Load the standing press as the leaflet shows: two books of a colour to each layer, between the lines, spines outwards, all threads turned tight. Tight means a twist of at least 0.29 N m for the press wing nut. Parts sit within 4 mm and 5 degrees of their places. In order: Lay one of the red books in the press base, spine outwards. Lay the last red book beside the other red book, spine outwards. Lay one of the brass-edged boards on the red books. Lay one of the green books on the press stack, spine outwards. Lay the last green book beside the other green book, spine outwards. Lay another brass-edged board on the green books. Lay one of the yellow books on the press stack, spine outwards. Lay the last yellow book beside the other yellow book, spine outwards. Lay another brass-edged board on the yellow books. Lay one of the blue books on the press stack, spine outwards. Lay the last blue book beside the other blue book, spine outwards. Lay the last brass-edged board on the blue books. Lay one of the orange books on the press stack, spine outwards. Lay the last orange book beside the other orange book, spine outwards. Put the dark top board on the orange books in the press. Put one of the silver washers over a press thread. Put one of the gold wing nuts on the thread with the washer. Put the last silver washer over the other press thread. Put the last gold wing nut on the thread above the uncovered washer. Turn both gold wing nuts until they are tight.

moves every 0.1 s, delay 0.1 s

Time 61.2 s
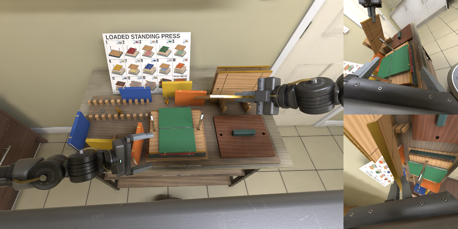C557 R556619341440560553498566424008e653560277 L482642304585542532491571430110e362595269

R476506481519499504500 L478481520478496513500
R474506483519499505500 L477480522479493515500
R473506483519500504500e485549506 L477479524479492517500
R471505483519500503500e478556507 L480475524479491518500
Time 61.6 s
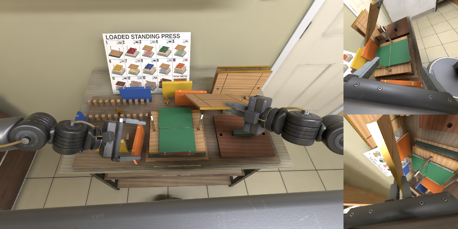C557 R547621334436540566494583444008e650576277 L472634311574564521486545412110e362574284

R468504483519501502500e471564504 L484471524480489519500
R464502483519502501500e462572500 L489463523481488519500
R461502483518504499500e453576495 L494459521483488519500
R455500482517505497500 L498458519486489518500
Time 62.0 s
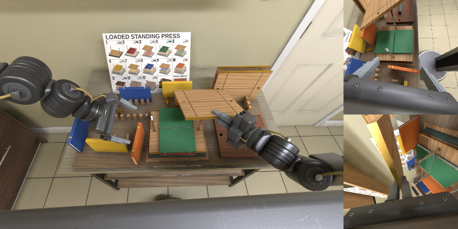C557 R536622328437523574492593464008e641595278 L467624319556582511492519402110e368557296

R452499482516506496500 L501463515489491515500
R450499481516507495500 L502472510492494511500
R453500483514507495500e433556465 L502482505495497507500
R461501486511505495500e447538469 L501491502
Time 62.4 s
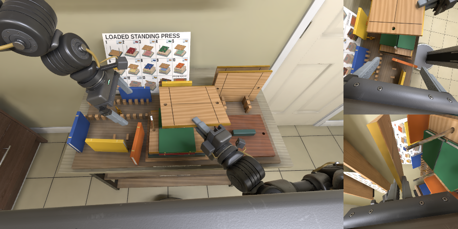C557 R515623320446507584496599489008e608631266 L466608326536593502503501400110e383536308

R472502489509503496500 L500497501499499501500
R483503493506502498500
R492503497
hold
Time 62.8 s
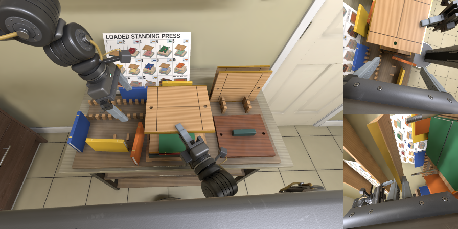C557 R505624316450501586500600499008e599637261 L466607327534594501504500400110e384535309

hold
R500499500502500500500
hold
hold
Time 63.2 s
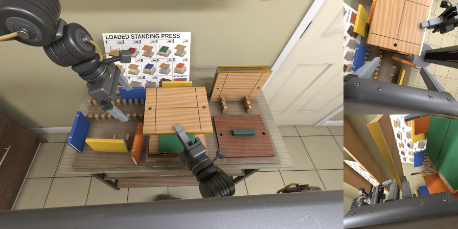C557 R505625316450500587500600500008e598637260 L466607326534594501504500400110e384535309

R500505499
R500511499502499500500
R500515499
R501515499
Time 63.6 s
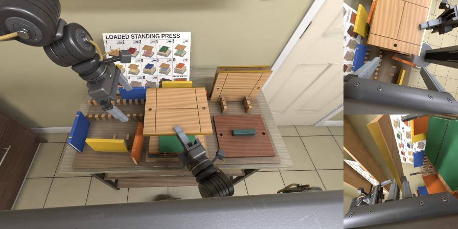C557 R505628316449499586500600501008e599637260 L466607326534594501504500400110e384535309

R501514499
R500511499
R499508500
R500505500
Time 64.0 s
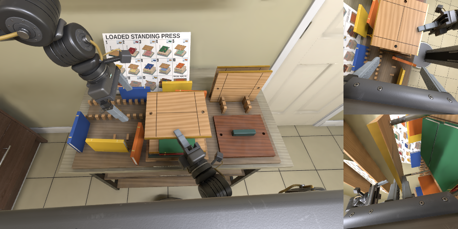C557 R505633316449500586500600501008e600637259 L466607326534594501504500400110e384535309

R500502500
hold
hold
hold
R500504499 L502501504500500500460
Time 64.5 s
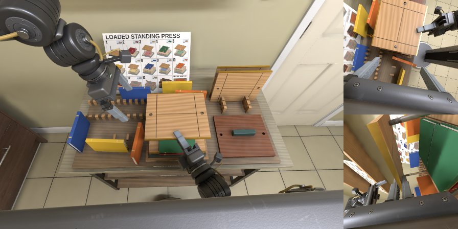C557 R505634316449500586500600501008e600637259 L466607326534594501504500400110e384535309

R500510499 L504504510500500500460
R501521500e499500500 L508509520499500499460
R501529500e498501500 L512513529498500498460
R501533501e496502498 L516518540497500498460
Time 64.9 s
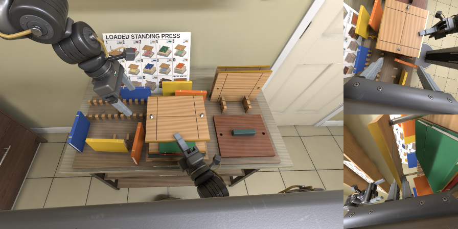C557 R505642316449499586500600501008e600637259 L469610334535593500504498400077e388538312

R500532501500501500500e495503496 L519521547498500498461
R500526500498501500500 L520523551498500498500
R500518499497500500500 L521524553499499498500e542510518
R500510499496500500500 L521526553e546511518
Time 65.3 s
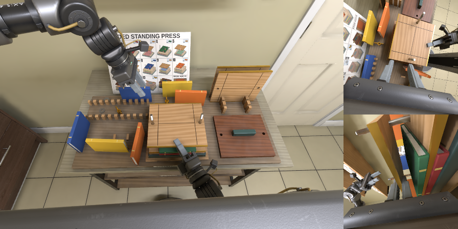C557 R505653316450502586500600498008e598638257 L477619354538592496504494400038e403543319

R501506500497500500500 L522526552501499498500
R500502500497500500500 L523528551501499497500
R500501500498500500510 L522529550502499496500
R500498500499500500506 L521531547504499496500
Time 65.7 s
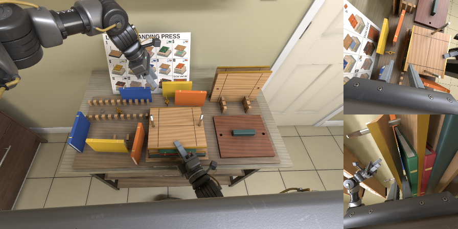C557 R505656316450507586500600493008e598638257 L485630373541591496504494400038e419549324

R500497500 L520531542504499496500e567528500
L517527535504499497500e564530495
L514521528504500498500e554534490
L509514518504500498500e532528491
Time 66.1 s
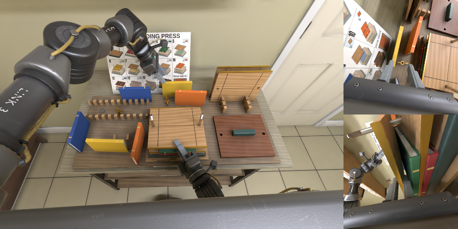C557 R505654316450507586500600492014e598637257 L492641389546589500505497400038e446559325

L505508510e514518494
R499500497 L501504505
R500500493
R501500488
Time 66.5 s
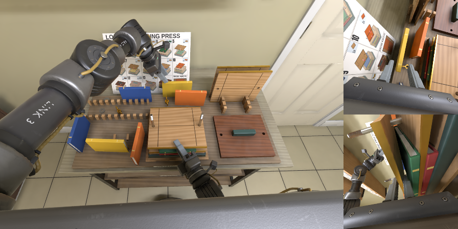C557 R505655315450507586500600492014e599638257 L494644392547588502505500400038e455568322

R501500484
R500500482
R500501482
R500501485
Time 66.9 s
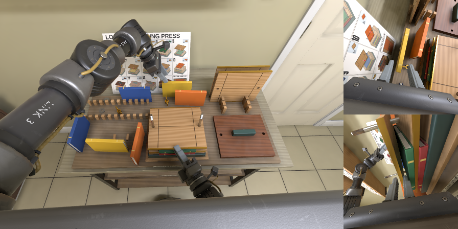C557 R505655308450507586500600492014e599638252 L494644393547588502505500400038e455568322

R500501489
hold
hold
R500500500
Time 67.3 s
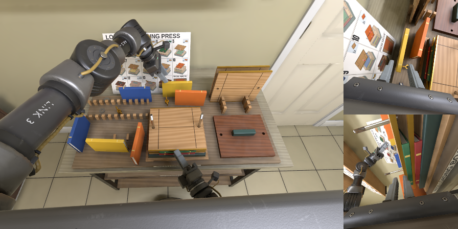C557 R505655306450507586500600492014e599639250 L494644393547588502505500400038e455568322

hold
hold
R501498500499499500500 L500504500
R502494501498497500500 L500510500
R503486506496493499500 L500519499e500517496
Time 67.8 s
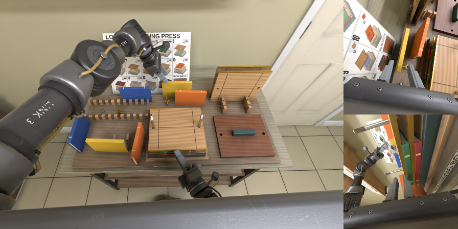C557 R505655306449507586500600492014e599638250 L494644393547588503505500400038e455569322

R504477511493489498540 L500523500500501500500e500524494
R507468518491484497540e541469548 L500521499e497519496
R509461522490481496540e549454560 L501514498500500499468e495509499
R512456527491480494540e552435569 L501506499e495501500
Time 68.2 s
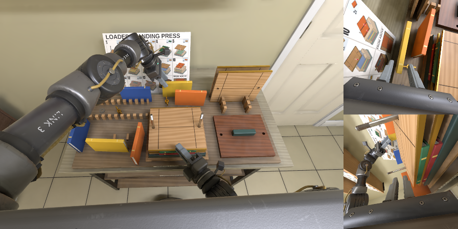C557 R507646310438516577504598483017e610631262 L494652392547588502504500400038e455576320

R513458527493481493540e548427561 Le498500500
R510473519496488495540
R505490507498495498540
R500499499500498500535
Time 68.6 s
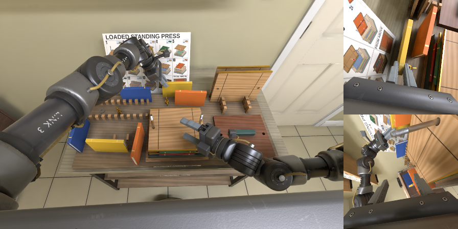C557 R511631319424529558517595476082e628607284 L494654392547588502504500400014e454577320

R500499499
hold
hold
hold
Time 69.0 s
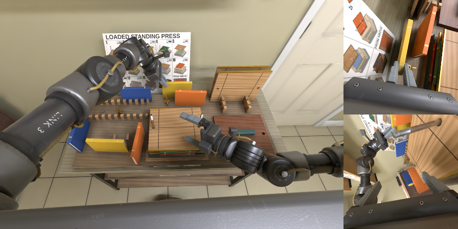C557 R512631320423528557517596476110e628606285 L494654392547588502504500400014e454577320

hold
hold
hold
R500497503499498499500 L500496500
R500493507499496497500 L500491500
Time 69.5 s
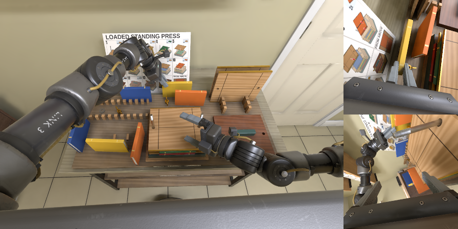C557 R512630320423529556518595476110e629605286 L494654392547588502504500400014e454576321

R501486514498493495500 L498481500499498499500
R502481520497490493500 L497472498497495497500
R504473528496487489500e509433538 L496459496495490495500
R505468534495487484500e503430538 L496452493492486493500
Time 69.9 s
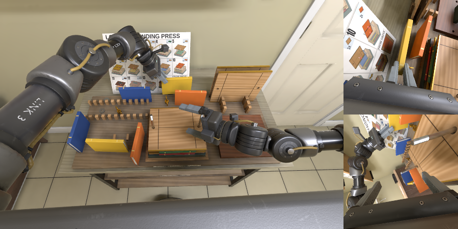C557 R512623328419538545530592476110e632586298 L493644391550587503512496401014e444561325

R507466537494489481500e493427539 L495448489490482491500
R508466535493492479500 L494452484488479490500
R507468531493495480500 L495457478487478490500
R505473525494497483500 L496463471486478490500
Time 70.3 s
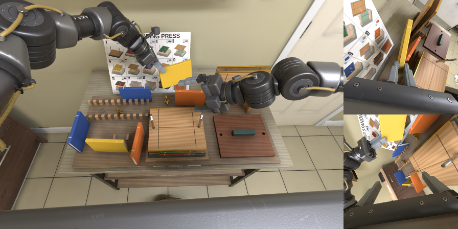C557 R515611341426559533553581475110e629564309 L491626387558581506535482408014e428549325

R503482516496498488500 L498469462485478490500
R502488509497499492500 L500474455484479490500
L503478448484479489500
R500498501 L504481446485479489500
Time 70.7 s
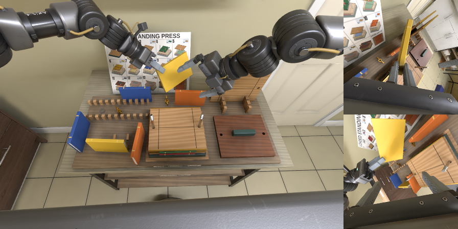C557 R516604347435571527565570472110e622547317 L491613368567573510559456432014e400548318

L504487443485479489500
L505490443485481489500e466519481
L505494450487484490500e474514484
L505495460489487491500
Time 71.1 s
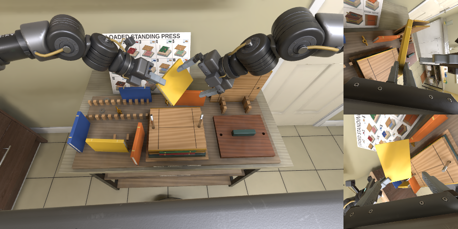C557 R516604347435571527565570472110e622547317 L493609348573567516566438458014e388555312

L504498472492491494500
L503498483495494496500
L501500492
L500500497
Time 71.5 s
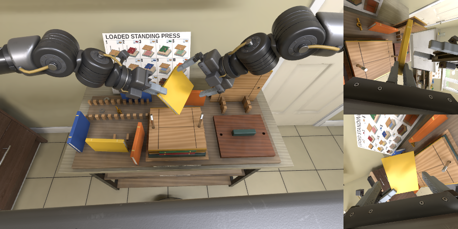C557 R516604347435571527565570472110e621547317 L494607338575563519566430473014e382558308

hold
hold
R496506501
R490513503500500501500
R483520506
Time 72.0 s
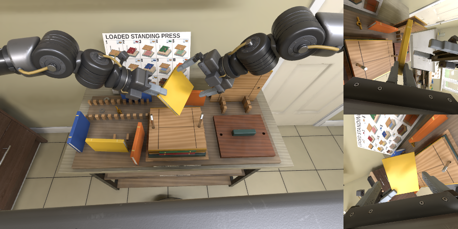C557 R515605347435571527565570472110e620549318 L494607338575563519566430473014e382558308

R479524508
R481521507
R487514504500500500484
R493506502
